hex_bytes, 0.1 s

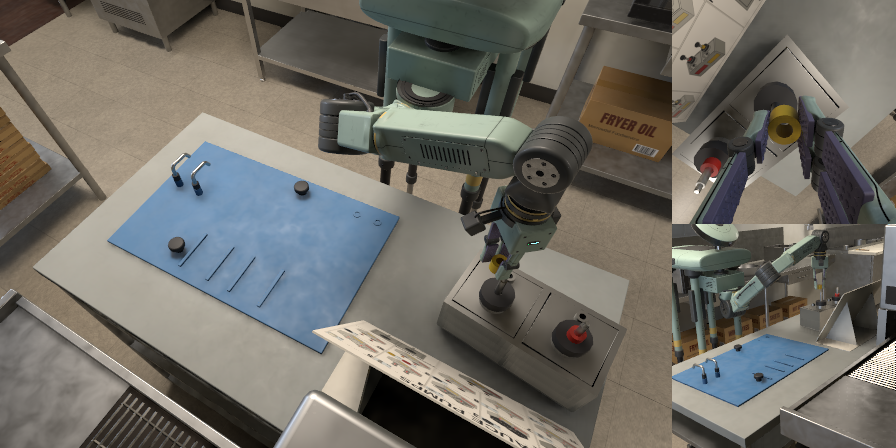R 233 634 375, 0 100 1, -14 -1 99, 24. Base. Camera 1774, -4 81 59, 100 5 0

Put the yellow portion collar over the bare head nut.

7DF7EA82B800800800DE0800800800
